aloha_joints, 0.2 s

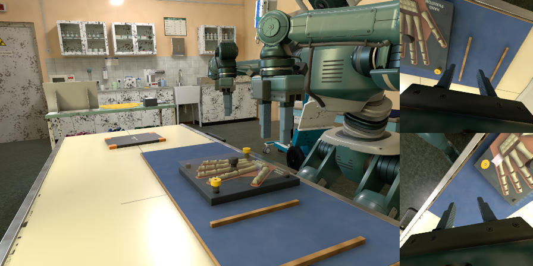R joints 88 54 -77 129 96 -100 109, 343 -188 909, 0 0 -100, 56 83 0, 50. L joints 97 50 -90 106 -84 94 -121, 445 214 909, 0 0 -100, -3 100 0, 50. Torso joints 291. Base. Camera 783 657 1034, -35 -91 -21, -93 37 -4
[1.698, 0.869, -1.567, 1.858, -1.467, 1.643, -2.120, 0.46, 1.542, 0.944, -1.347, 2.250, 1.682, -1.738, 1.903, 0.46, 0.291, 0.000, 0.000, 0.000]

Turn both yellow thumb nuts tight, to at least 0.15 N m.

done
